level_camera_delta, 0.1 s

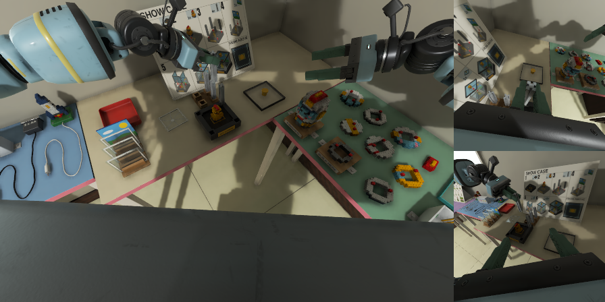R 224 274 413, -83 41 37, 41 0 91, 80. L -40 302 486, 71 54 45, 53 1 -85, 15. Base. Head 3 60. Camera 526, 0 87 50, 100 0 0

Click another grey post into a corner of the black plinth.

R500500500500500500500 L537515466500500500485 B500500500 E501500
